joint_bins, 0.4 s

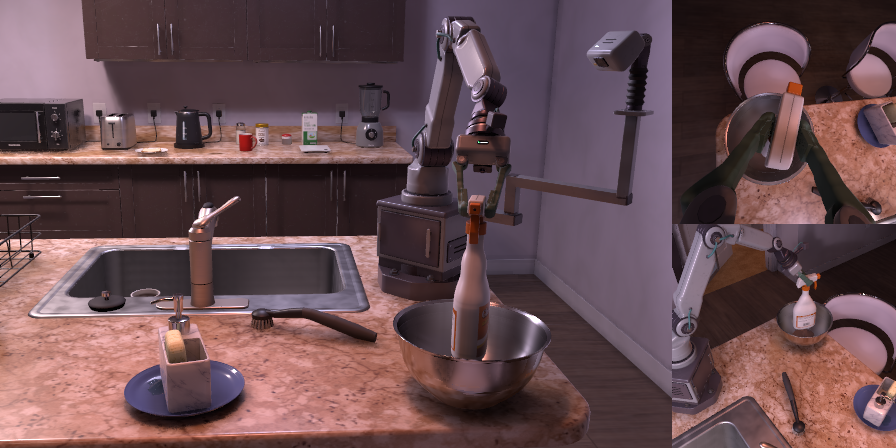R joints -46 27 94 -30 26 -136, 419 367 331, 56 26 -79, 43 -91 0, 23. Camera 1377 889 574, -74 -63 -25, -65 76 1

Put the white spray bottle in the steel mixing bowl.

128 136 135 110 116 149 0
